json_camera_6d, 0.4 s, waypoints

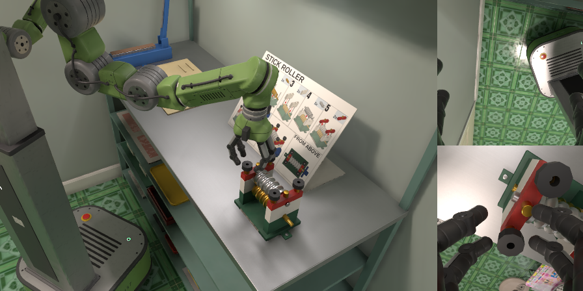R 85 40 978, -1 77 63, 87 32 -37, 42, tips 19 -29 146, 18 29 147, -18 28 147, -18 -27 147. L -594 -401 1496, -2 77 63, 63 50 -60, 126, tips 18 74 147, 18 -74 147, -18 -74 147, -18 74 147. Base. Camera 809, 2 -77 -63
{"right": {"position": [0.085, 0.040, 0.978], "rotation": [0.493, -0.546, 0.677, 0.870, 0.322, -0.374], "gripper": 0.042, "thumb": [0.019, -0.029, 0.146], "index": [0.018, 0.029, 0.147], "middle": [-0.018, 0.028, 0.147], "ring": [-0.018, -0.027, 0.147]}, "left": {"position": [-0.594, -0.401, 1.496], "rotation": [0.780, -0.386, 0.492, 0.625, 0.503, -0.597], "gripper": 0.126, "thumb": [0.018, 0.074, 0.147], "index": [0.018, -0.074, 0.147], "middle": [-0.018, -0.074, 0.147], "ring": [-0.018, 0.074, 0.147]}, "base": [0.000, 0.000, 0.000]}

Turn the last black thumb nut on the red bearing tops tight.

{"right": {"position": [0.084, 0.039, 0.979], "rotation": [0.411, -0.573, 0.709, 0.911, 0.271, -0.310], "gripper": 0.039, "thumb": [0.018, -0.028, 0.146], "index": [0.018, 0.028, 0.146], "middle": [-0.018, 0.026, 0.146], "ring": [-0.018, -0.027, 0.147]}, "left": {"position": [-0.595, -0.401, 1.496], "rotation": [0.780, -0.386, 0.492, 0.625, 0.503, -0.597], "gripper": 0.126, "thumb": [0.018, 0.074, 0.147], "index": [0.018, -0.074, 0.147], "middle": [-0.018, -0.074, 0.147], "ring": [-0.018, 0.074, 0.147]}, "base": [0.000, 0.000, 0.000]}
